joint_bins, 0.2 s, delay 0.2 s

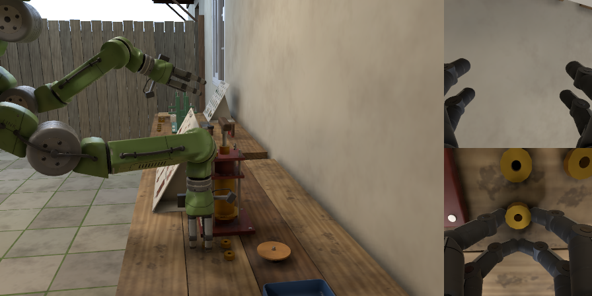R joints -8 -7 51 48 144 111 -109, 502 -140 15, 0 0 -100, -15 -99 0, 20, tips 18 -17 146, 18 19 146, -18 5 143, -18 -6 143. L joints -6 -53 86 91 1 -71 -53, 565 218 378, 89 19 -41, -21 98 0, 102, tips 18 59 146, 18 -59 146, -18 -59 146, -18 59 146. Torso joints 797. Base. Camera 323 -951 482, 27 93 -25, 96 -28 0

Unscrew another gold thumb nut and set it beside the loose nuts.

128 126 133 129 125 133 126 57 128 125 128 128 131 128 128 132 129 128 123 129 128 128 128 128 128 128 128 206 128 128 128 128 128 128 128 128 128 128 128 128 128 128 128 128
